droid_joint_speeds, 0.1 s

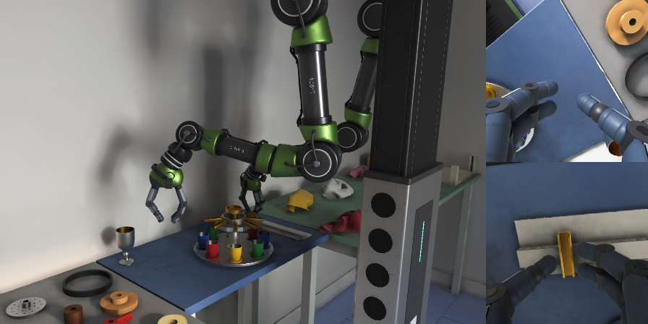R joints -11 5 72 -16 -39 -162, 539 -165 853, 0 -8 -100, -100 0 0, 19, tips 0 -19 145, 12 18 147, -12 18 146. L joints 24 -16 118 -18 -67 -152, 382 388 1004, 0 0 -100, 64 77 0, 19, tips 0 19 145, 12 -17 146, -12 -18 147. Torso joints 819. Base. Camera -530 1118 1410, 64 -74 -21, -75 -66 1

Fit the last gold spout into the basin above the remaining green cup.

[-0.01, 0.06, -0.22, -0.07, 0.15, 0.09, 0.85, 0.000, 0.000, 0.000, 0.000, 0.000, 0.000, 0.000, 0.000, 0.000, 0.00, 0.00, 0.00, 0.00, 0.00, 0.00, 0.85, 0.000, 0.000, 0.000, 0.000, 0.000, 0.000, 0.000, 0.000, 0.000, 0.000, 0.000, 0.000, 0.00]
